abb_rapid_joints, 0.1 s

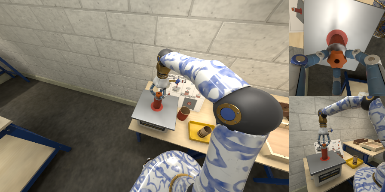R joints -32 26 27 82 -12 74 -126, 374 380 332, 0 0 -100, -100 -8 0, 41, tips 0 -28 147, 24 14 147, -25 14 146. Torso joints 510. Base. Camera -1 199 809, 49 40 -78, 63 -78 0
MoveAbsJ [-31.7,26.2,26.6,82.5,-11.8,73.9,-125.7], vmax, fine, tool0;
g_MoveTo 40.7;
Set_thumb [0.0,-28.0,146.5];
Set_index [24.3,14.2,146.8];
Set_middle [-25.1,14.2,146.4];
Set_torso [510.1];
Set_base [0.0,0.0,0.0];

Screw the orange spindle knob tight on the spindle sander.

MoveAbsJ [-31.7,26.2,26.6,82.5,-11.8,73.9,-125.6], vmax, fine, tool0;
g_MoveTo 35.3;
Set_thumb [0.0,-23.4,145.2];
Set_index [17.8,10.0,144.5];
Set_middle [-18.3,10.7,144.5];
